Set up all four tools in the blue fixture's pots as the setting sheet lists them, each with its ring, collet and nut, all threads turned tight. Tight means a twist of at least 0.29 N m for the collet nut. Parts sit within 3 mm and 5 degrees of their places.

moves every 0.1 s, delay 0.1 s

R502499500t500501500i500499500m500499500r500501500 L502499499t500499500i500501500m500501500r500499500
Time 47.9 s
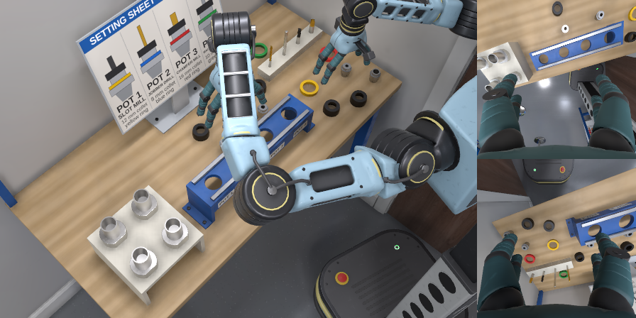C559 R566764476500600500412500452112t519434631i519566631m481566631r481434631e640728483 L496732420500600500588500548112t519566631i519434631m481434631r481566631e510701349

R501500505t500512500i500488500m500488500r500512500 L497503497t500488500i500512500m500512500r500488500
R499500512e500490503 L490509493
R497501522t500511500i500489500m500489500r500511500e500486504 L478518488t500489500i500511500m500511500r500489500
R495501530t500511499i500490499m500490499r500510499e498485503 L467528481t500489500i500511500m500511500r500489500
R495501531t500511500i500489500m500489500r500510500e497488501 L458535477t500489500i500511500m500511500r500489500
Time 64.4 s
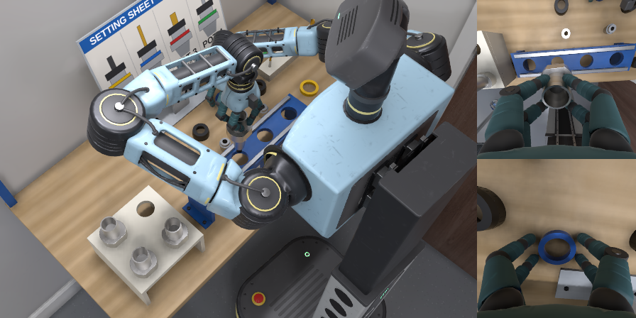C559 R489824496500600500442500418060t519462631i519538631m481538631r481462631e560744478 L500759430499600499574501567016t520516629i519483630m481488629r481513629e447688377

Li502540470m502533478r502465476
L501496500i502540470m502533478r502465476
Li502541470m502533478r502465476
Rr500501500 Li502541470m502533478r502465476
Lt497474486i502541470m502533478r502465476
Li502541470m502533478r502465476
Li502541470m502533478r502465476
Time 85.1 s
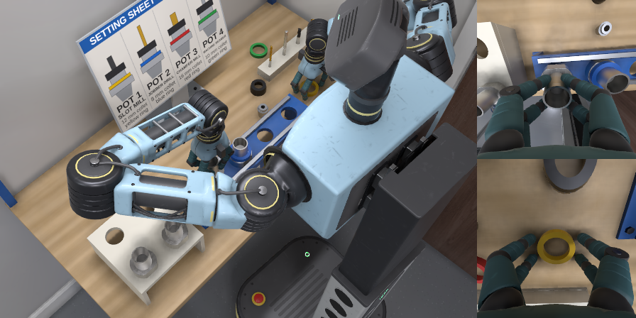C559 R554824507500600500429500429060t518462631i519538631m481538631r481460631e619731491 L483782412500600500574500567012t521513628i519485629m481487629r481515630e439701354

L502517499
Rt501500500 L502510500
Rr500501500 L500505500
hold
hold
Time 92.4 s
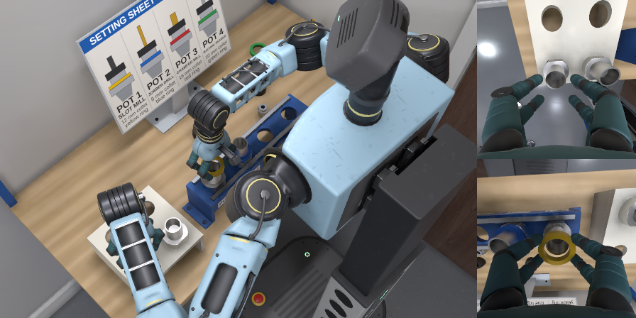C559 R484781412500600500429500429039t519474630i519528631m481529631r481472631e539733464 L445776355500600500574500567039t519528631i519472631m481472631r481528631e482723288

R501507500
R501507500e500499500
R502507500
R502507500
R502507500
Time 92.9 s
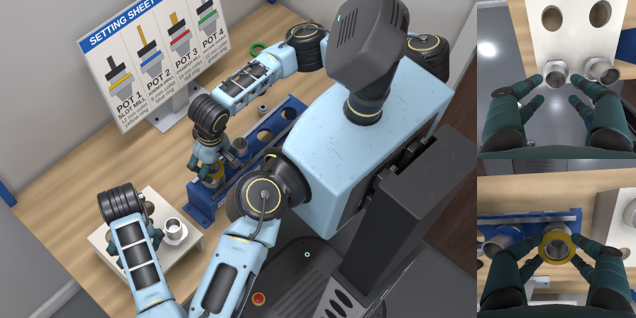C559 R483784412500600500429500429039t519474630i519528631m481529631r481472631e540733464 L445776355500600500574500567039t519528631i519472631m481472631r481528631e482723288

R501506500
R501506500
R501507500
R502507500
R502507500
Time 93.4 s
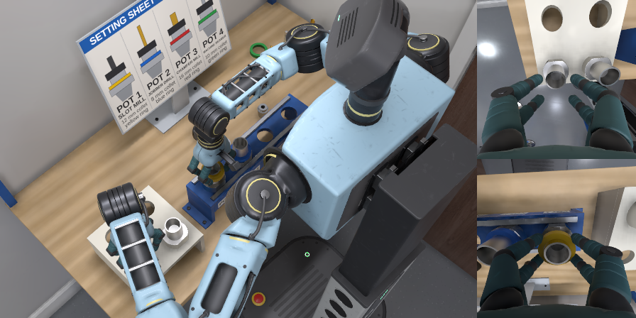C559 R483787412500600500429500429039t519474630i519528631m481529631r481472631e540734463 L445776355500600500574500567039t519528631i519472631m481472631r481528631e482723288

R502507500
R502507500
R502507500
R502507500
R502507500t499508498i501483495m501484496r501516496
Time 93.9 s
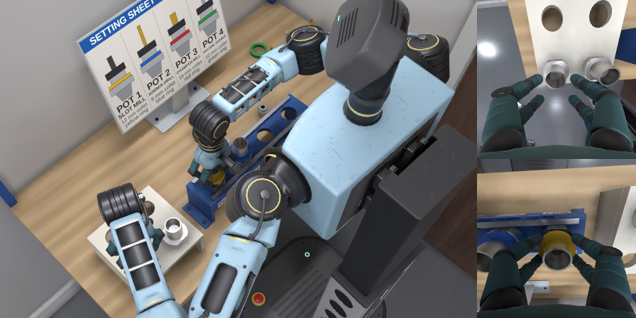C559 R484790412500600500429500429039t519474630i519528631m481529631r481472631e540735463 L445776355500600500574500567039t519528631i519472631m481472631r481528631e482723288

R501507500
R501505500
R502503500
hold
hold
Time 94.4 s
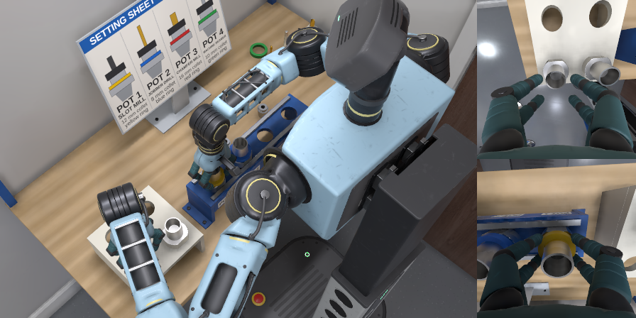C559 R484792412500600500429500429039t518473630i519528631m481529631r481472631e541736463 L445776355500600500574500567039t519528631i519472631m481472631r481528631e482723288

hold
R501499500t500505499i500491498m500491498r500509498 L501509500
R501497500t500501500i500499500m500499500r500501500 L500519500
R501491500t500498500i500502500m500502500r500498500 L500527500499500500500
R502482500t500496500i500504500m500504500r500496500 L500529500e496500501
R503468502t500491500i500507500m500507500r500492500 L501525500e496499501
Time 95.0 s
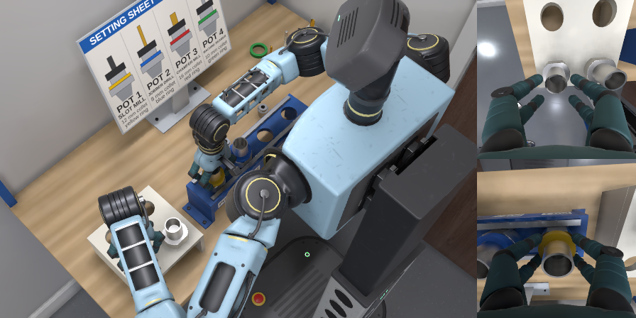C559 R484792412500600500429500429041t519472630i519530631m481531631r481471631e541736463 L444781355500600500574500567039t519528631i519472631m481472631r481528631e482722289

R506456505t500491500i500507500m500507500r500492500 L501519500e499502500
R515453515t500494500i500505500m500504500r500495500 L502511499
R525457526m500501500
R535469538e527486541 L502501500
R543481546e536483547
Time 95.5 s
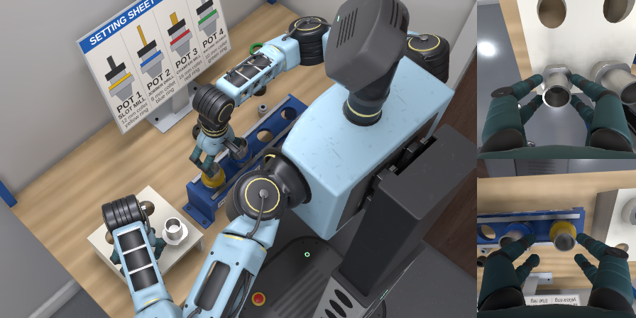C559 R487777415499600500429500429058t519463630i519537631m481537631r481463631e542731468 L444788355500600499574500567039t519528631i519472631m481472631r481528631e481722289

R547492551500500499500e546486549
R549499553e553492545
R550504553e559499539
R550508553e564501534
R550511553
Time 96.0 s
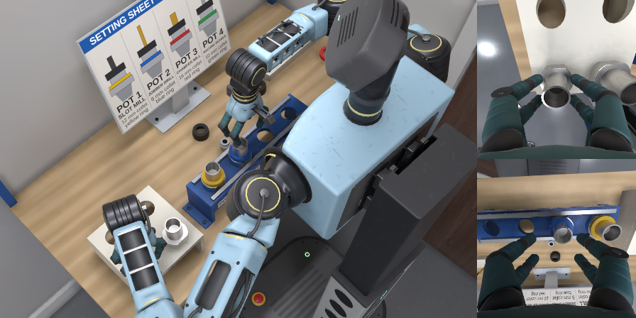C559 R504772435499600500429499429058t519463630i519537631m481537631r481463631e560727487 L444788355500600500574500567039t519528631i519472631m481472631r481528631e481722289

R550514553
R550515553
R549517552
R549517552
R549518552
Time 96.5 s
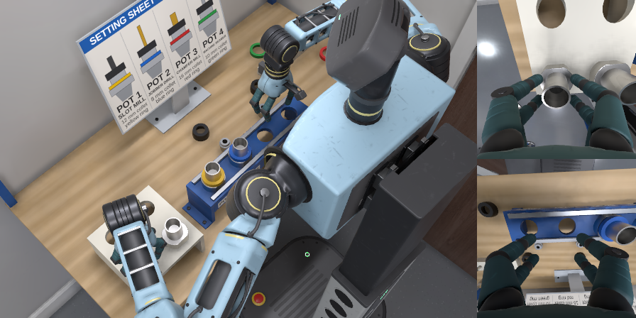C559 R523778456499600499429499429058t519463630i519537631m481537631r481463631e589727496 L445788355500600500574500567039t519528631i519472631m481472631r481528631e481722289

R549519552
R548519551
R548519551
R548519551
R548520551
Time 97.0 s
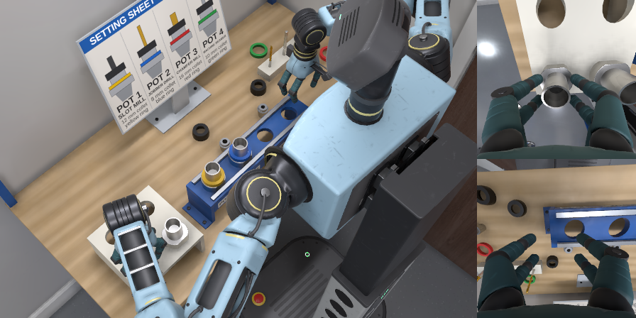C559 R542785477499600499429499429058t519463630i519537631m481537631r481463631e616723494 L445788355500600500574500567039t519528631i519472631m481472631r481528631e481722289

R548520551
R547520551
R547520551
R547520551
R547520551
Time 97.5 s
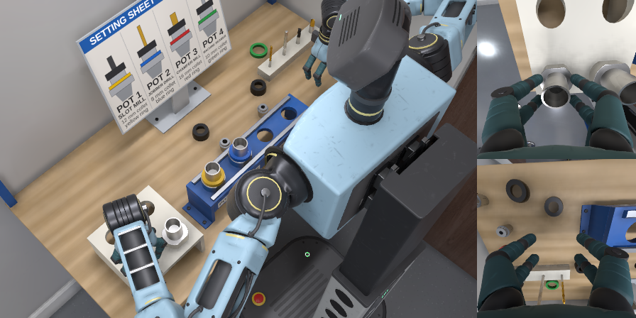C559 R560794498500600499429499429058t519463630i519537631m481537631r481463631e633717487 L445788355500600500574500567039t519528631i519472631m481472631r481528631e480722289

R546521549
R544521547
R538520539
R530518532
R520514521
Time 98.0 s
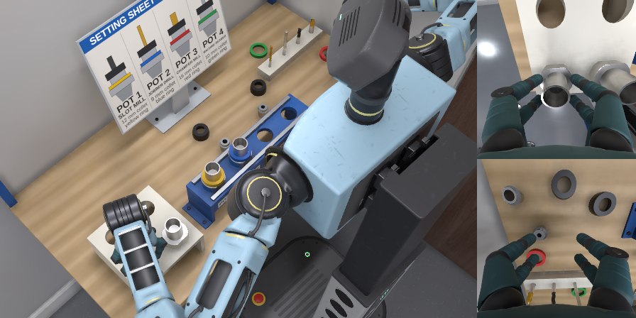C559 R578802518500600499429499429058t519463630i519537631m481537631r481463631e638714483 L445788355500600500574500567039t519528631i519472631m481472631r481528631e481722289

R512509513
hold
hold
hold
R501500499
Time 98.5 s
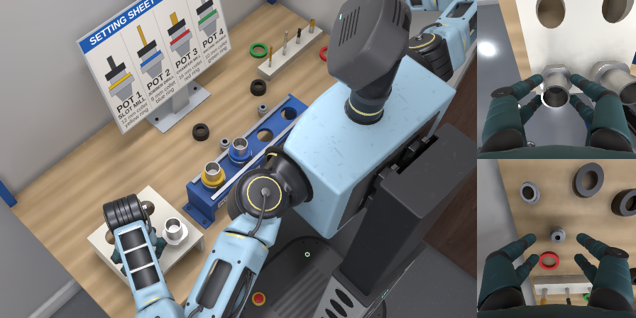C559 R583806524500600500429500429058t519463630i519537631m481537631r481463631e638715484 L445788355500600499574500567039t519528631i519472631m481472631r481528631e480722289

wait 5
R499499498 L500500498
hold
hold
L500500499
hold
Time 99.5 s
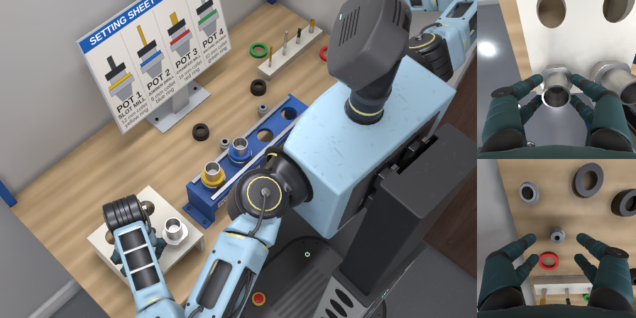C559 R583806523500600500429500429058t519463630i519537631m481537631r481463631e638715484 L445788355500600499574500567039t519528631i519472631m481472631r481528631e481722289

hold
R501509499t500512500i500488500m500488500r500512500 Lt499488500i500511500m500511500r500488500
R501519498
R501528498t500511500i500488500m500488500r500512500 L500500499500501500500t500488500i500512500m500512500r500488500
R500530498t500507499i500489498m500488498r500512498 Lt500501500i500505500m500505500r500495500
R500526498t500503500i500497500m500497500r500503500 L500500499t500498499i500502499m500501500r500498499
